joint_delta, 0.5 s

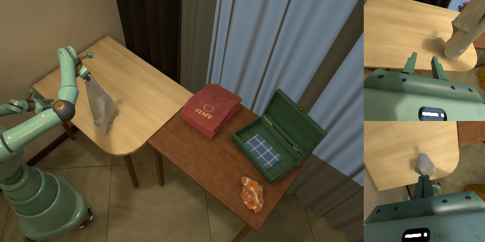R joints 95 19 -89 73 113 -101 88, 579 -96 456, 26 2 -97, -3 -100 -3, 2. L joints -4 15 -36 116 -4 -66 56, 416 106 222, 81 -11 -58, -13 -99 0, 38. Torso joints 516. Base. Camera 131 -1100 1615, 42 34 -84, 65 -76 2

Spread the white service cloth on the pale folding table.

R498501506502500493504498 L479468528502492511458500 T497
